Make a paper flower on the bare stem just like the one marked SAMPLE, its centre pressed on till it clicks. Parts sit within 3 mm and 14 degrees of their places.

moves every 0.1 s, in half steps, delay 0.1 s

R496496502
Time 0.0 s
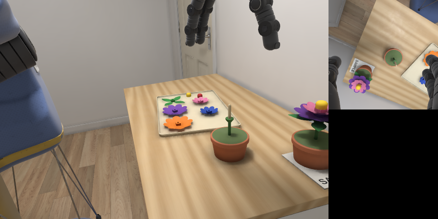C523 R531514367501600500442500581152t500408677i515590678m485590678e446415296

B500500505
R498498500 B500500519
B500500535
B500500549
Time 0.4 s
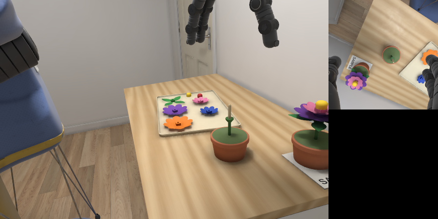C523 R534514377501600500437500578152t500408677i515590678m485590678e454415301

B500500559
B500500563
R496496502 B500500561
B500500554
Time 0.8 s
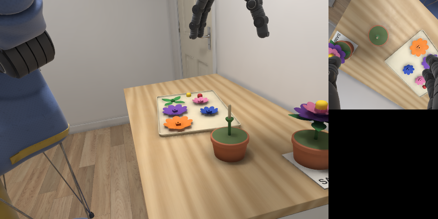C523 R540514411500600500424500565152t500408677i515590678m485590678e475415322

B500500540
B500500522
hold
hold
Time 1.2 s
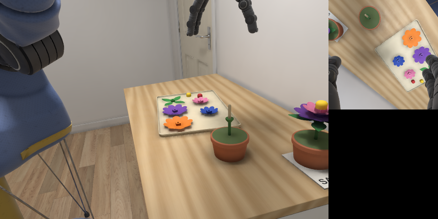C523 R541514426500600500419500559152t500408677i515590678m485590678e482415332

hold
hold
R493502511500502500500t500504500i500496500m500496500e503496506
R486510521500506500500t500512500i500488500m500488500e503490514
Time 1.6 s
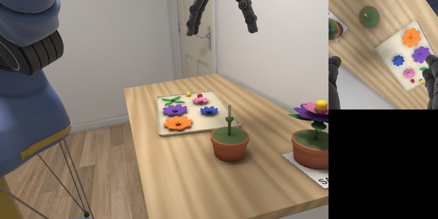C523 R540514426500600500420500560152t500409677i515589678m485589678e482415332

R478520540500512500500
R470528557500516500500t500510499i500490499m500489499
R465538569500518500500t500508499i500490499m500490499
R462544576502520500500t500507500i500489500m500489500
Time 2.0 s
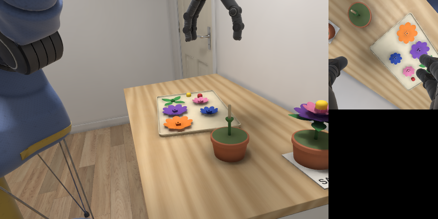C523 R535521438500600499427501568129t500423676i515575678m485574678e489414339

R459546580502520500500t500506500i500488500m500488500
R462546578502520500500t500506500i500487500m500487500
R460548578502518500500t500507500i500488500m500488500
R462550576502518500500t500508500i500488500m500488500
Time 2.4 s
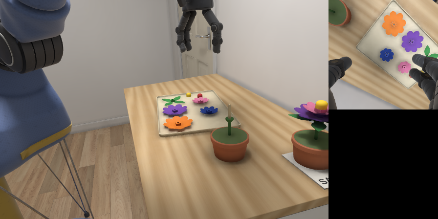C523 R527532455500600499438501578106t500431677i515560678m485560678e500415353

R462554576502520500500t500508500i500488500m500488500
R462554574502522500500t500509500i500488500m500488500
R465554571504522500500t500509500i500488500m500488500
R465558571504520500500t500510500i500489500m500489500
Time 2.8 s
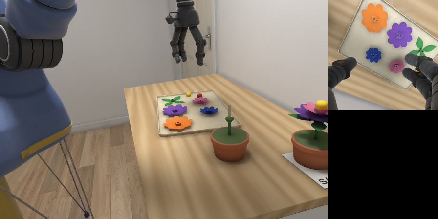C523 R519544472500600498451502587083t500441677i515546678m485546678e509415371

R465560571504520500500t500510500i500495500m500495500
R465560571502518500500t500510500i500496500m500496500
R465558571502518500500t500512500
R465560571502520498500t500502500i500497500m500497500
